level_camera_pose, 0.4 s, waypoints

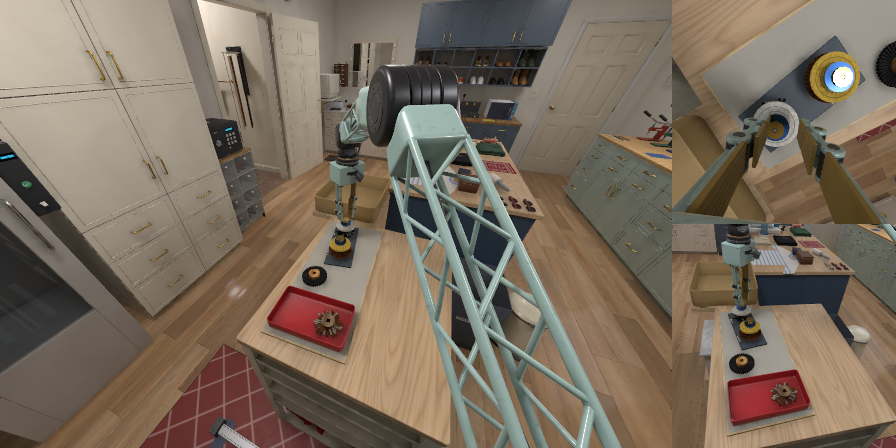R 44 562 853, 0 100 -2, -85 -1 -53, 44. Camera 719, 0 59 81, 100 0 0
R511640463500600498415499447044

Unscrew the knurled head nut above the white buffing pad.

R512641468500600500406500465044
